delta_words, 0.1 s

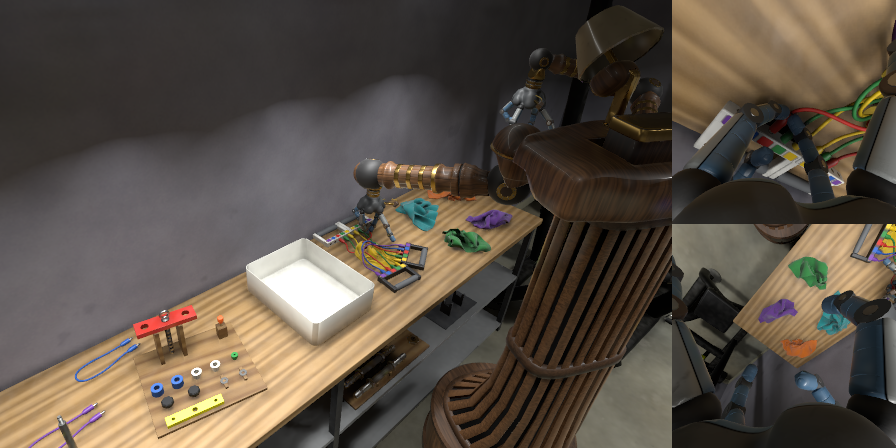R 785 644 1755, 0 100 0, -69 0 72, 163, tips 0 -148 155, 80 0 179, 0 35 132, -80 0 179. L 208 1152 1753, -4 100 -5, 69 0 -73, 165, tips 0 150 153, 10 8 177, 0 -34 132, -12 8 178. Base. Camera 1170, 3 54 84, 100 -5 0

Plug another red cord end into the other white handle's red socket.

R left 1 away 1 tipaway 0 close 1t500500500i500500500m500500500r500500500 L left 8 away 6 tipleft 1t500500500i484493490m500501500r517492490
